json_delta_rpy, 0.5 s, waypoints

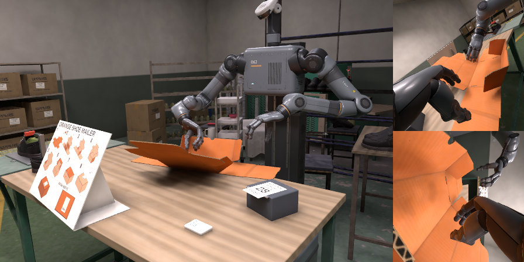R 550 -153 877, 67 24 -70, -34 94 0, 25, tips 16 26 125, 25 67 126, 6 68 127, -14 68 123. L 409 109 923, 22 -25 -94, -76 56 -32, 74, tips 17 -4 124, 28 -91 125, 6 -97 125, -17 -96 121. Base. Camera 1584 755 1239, -75 -63 -21, -64 77 -4

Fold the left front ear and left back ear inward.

{"right": {"position": {"x": 0.1, "y": -29.0, "z": -31.0}, "rotation": {"roll": -11.3, "pitch": 30.6, "yaw": -8.9}, "grip": 0.75, "thumb": {"thumb_x": 0.0, "thumb_y": -23.7, "thumb_z": -1.6}, "index": {"index_x": 2.6, "index_y": 23.6, "index_z": -1.8}, "middle": {"middle_x": 0.0, "middle_y": 23.4, "middle_z": -1.8}, "ring": {"ring_x": -2.4, "ring_y": 22.4, "ring_z": -1.9}}, "left": {"position": {"x": -8.8, "y": -60.3, "z": -26.7}, "rotation": {"roll": -4.6, "pitch": -9.8, "yaw": 9.9}, "grip": 0.46, "thumb": {"thumb_x": -0.1, "thumb_y": -13.4, "thumb_z": -0.1}, "index": {"index_x": -1.3, "index_y": 13.7, "index_z": -0.1}, "middle": {"middle_x": 0.0, "middle_y": 19.4, "middle_z": 0.0}, "ring": {"ring_x": 1.7, "ring_y": 19.4, "ring_z": 0.0}}}
